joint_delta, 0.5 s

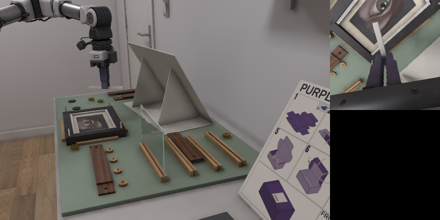R joints -30 102 92 117 81 83 -33, 626 -205 174, 0 0 -100, 79 61 1, 7. Torso joints 685. Base. Camera 61 -1201 456, 60 73 -32, 76 -65 -4

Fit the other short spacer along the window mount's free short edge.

R528464582590588437290493 B500500500
